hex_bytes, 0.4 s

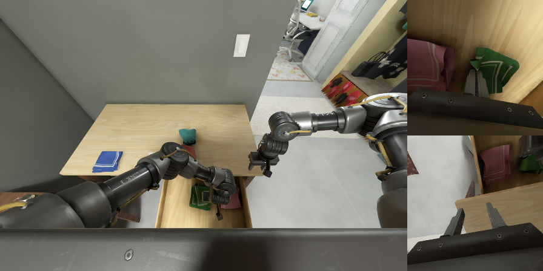R 258 622 283, 0 100 0, -100 0 0, 50. L 32 813 187, -17 97 15, -99 -17 0, 3. Base. Head 0 52. Camera 1504, 0 79 61, 100 0 0

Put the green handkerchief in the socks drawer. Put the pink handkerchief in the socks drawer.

8008008008008008008B07AA7988198418047F7EE0800800800800800
